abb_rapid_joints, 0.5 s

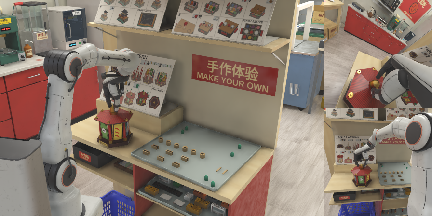R joints 12 11 96 18 68 -94, 632 6 180, 0 -1 -100, 68 74 -1, 20, tips 21 38 176, 22 97 178, 9 62 105, -14 57 94, -30 55 85. Torso joints 453. Base. Camera -814 -572 831, 90 21 -39, 22 -97 0
MoveAbsJ [11.8,10.5,96.3,18.2,68.3,-94.1], vmax, fine, tool0;
g_MoveTo 19.8;
Set_thumb [20.7,38.1,176.1];
Set_index [21.7,96.5,178.0];
Set_middle [9.2,61.9,105.5];
Set_ring [-13.7,57.1,93.6];
Set_little [-30.3,54.9,84.7];
Set_torso [453.1];
Set_base [0.0,0.0,0.0];

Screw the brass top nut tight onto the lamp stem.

MoveAbsJ [12.0,27.2,73.6,1.9,107.4,-139.7], vmax, fine, tool0;
g_MoveTo 19.7;
Set_thumb [20.8,37.9,176.2];
Set_index [21.5,96.0,177.9];
Set_middle [9.1,62.0,105.8];
Set_ring [-13.8,57.8,92.8];
Set_little [-30.0,55.0,84.8];
Set_base [-0.1,-0.1,0.0];
